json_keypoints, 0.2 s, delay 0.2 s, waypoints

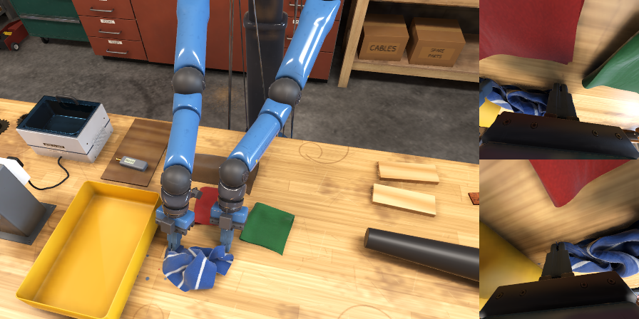R 803 -156 898, 36 -11 -93, 26 96 -1, 2. L 788 -8 898, 54 -5 -84, 9 100 0, 2. Camera 1181 131 1799, -61 -13 -78, -16 99 -4
{"right": {"points": [759.5, -143.3, 1009.1, 799.9, -166.8, 898.0, 805.8, -145.3, 897.8]}, "left": {"points": [723.2, -2.0, 998.3, 789.3, 2.7, 897.7, 787.3, -19.4, 897.7]}}

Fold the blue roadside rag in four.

{"right": {"points": [752.1, -145.7, 1026.8, 796.2, -165.2, 916.4, 800.0, -145.5, 916.2]}, "left": {"points": [725.4, 0.8, 1018.4, 790.4, 4.3, 917.1, 788.5, -15.7, 917.2]}}
